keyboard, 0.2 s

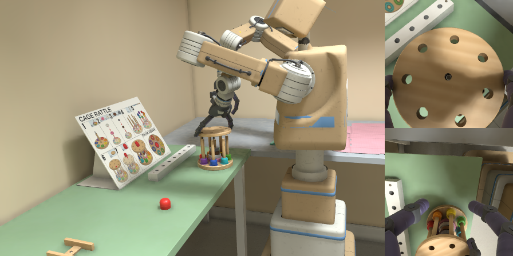R 124 307 1497, -1 100 0, 92 1 -38, 52, tips 0 -34 146, 0 34 146. L 61 352 1339, -24 85 48, 89 0 45, 126, tips 0 77 144, 0 -78 144. Base. Camera 495, -2 24 97, 100 7 0

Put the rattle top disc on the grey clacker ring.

L> x3
